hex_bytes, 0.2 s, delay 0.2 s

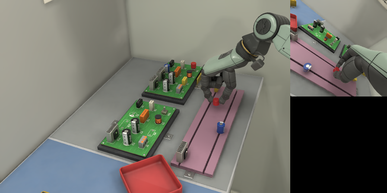R 179 546 779, 0 100 0, -90 0 44, 4, tips 19 39 148, 22 72 150, 8 52 81, -14 49 72. Base. Camera 603, -4 56 83, 100 7 0

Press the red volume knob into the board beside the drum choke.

927A057EC800800800FFF80080080080080080080080F7F58008077EC800800800
